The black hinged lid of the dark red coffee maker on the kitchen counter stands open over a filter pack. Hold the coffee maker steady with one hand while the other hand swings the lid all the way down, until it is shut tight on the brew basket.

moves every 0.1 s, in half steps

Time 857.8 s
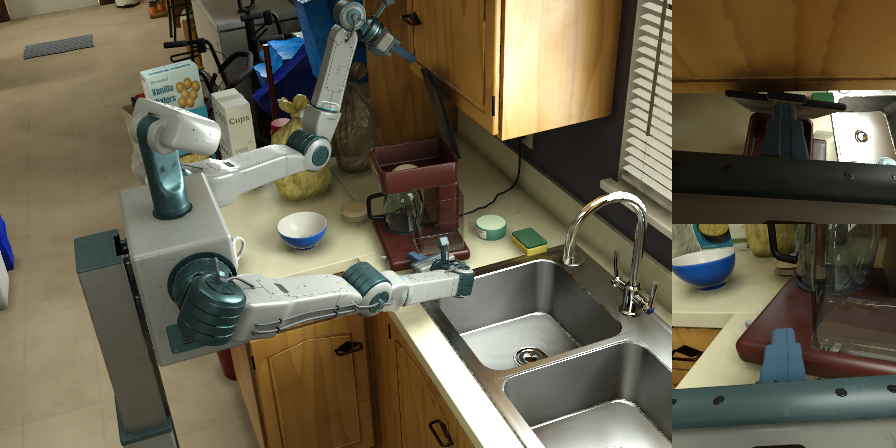C531 R528803704451517586587500550000e495754601 L539681752573567516521501402000e464724720

R493504495498500500500
Re500504498
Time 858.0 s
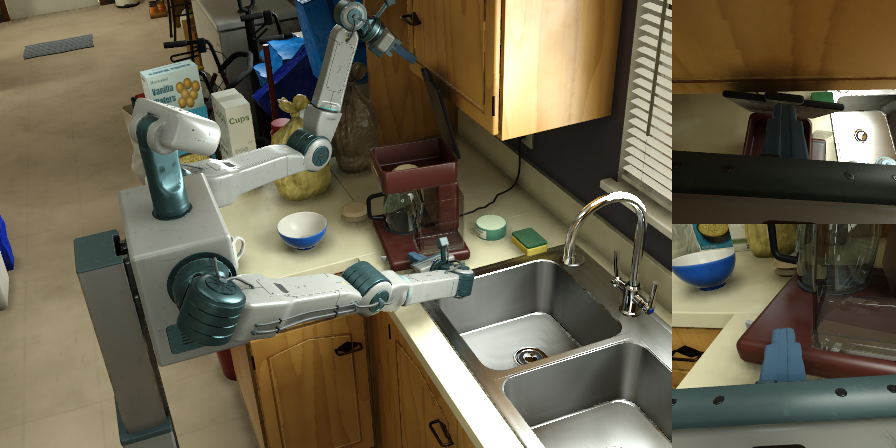C531 R528803704451517586587500549000e495754601 L539681751573567516520501402000e464724720

hold
hold
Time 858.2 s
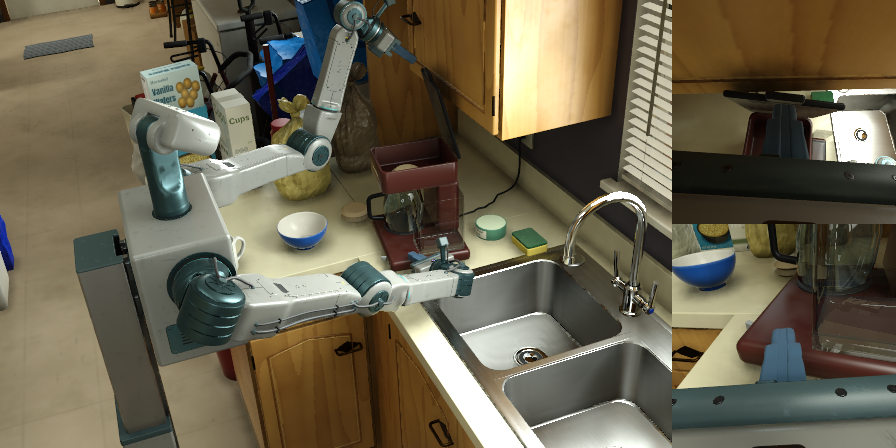C531 R527803705451517586587500550000e495754601 L539681751573567515520501402000e464724719

hold
hold
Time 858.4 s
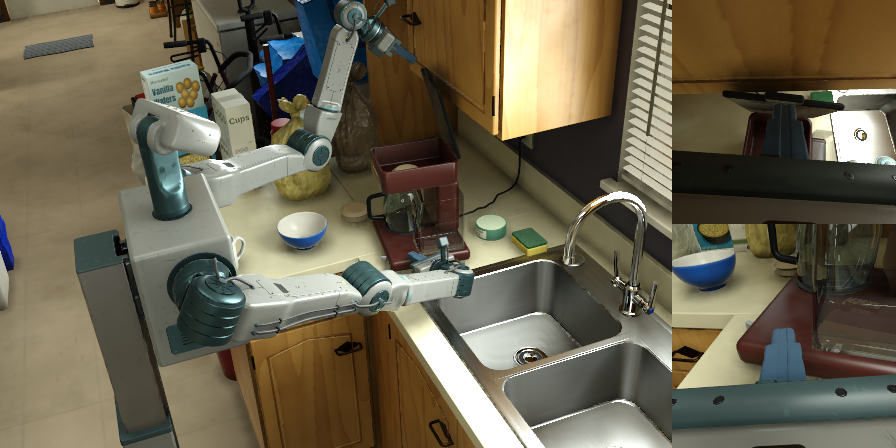C531 R528803705451517586587500550000e495754601 L539681751573567515520501402000e464724719

R495504493
L502498500
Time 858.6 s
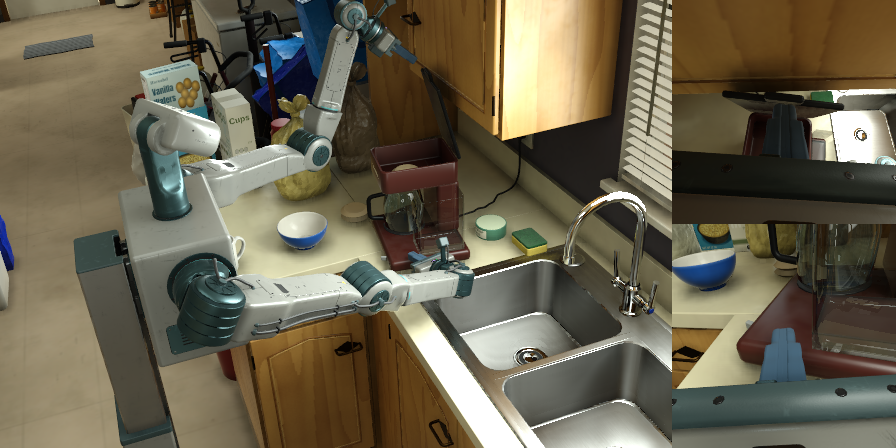C531 R528803705451517586587500550000e495754601 L539681751573567515520501402000e464724719

L502500502
R497504492
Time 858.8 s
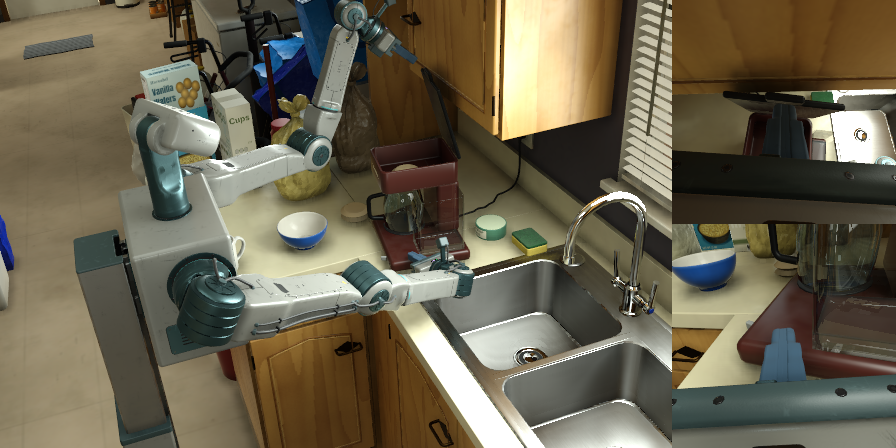C531 R527803705451517585587500550000e495753601 L539681752573567515520501402000e464724719

hold
hold
